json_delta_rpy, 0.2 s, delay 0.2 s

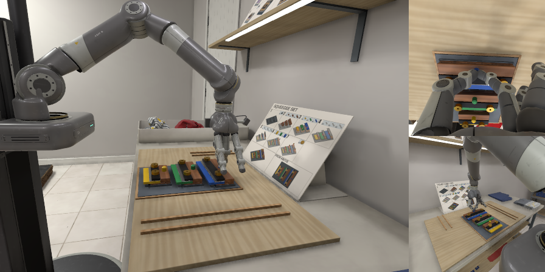R 640 -38 77, 1 0 -100, 9 -100 0, 0, tips 0 -10 174, 30 118 163, 0 9 178, -30 114 166. Base. Camera 448 -776 341, 16 96 -23, 99 -16 4

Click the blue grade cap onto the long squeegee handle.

{"arm": {"position": {"x": 0.0, "y": -0.1, "z": 4.6}, "ring": {"ring_x": 0.0, "ring_y": 0.9, "ring_z": -0.9}}}
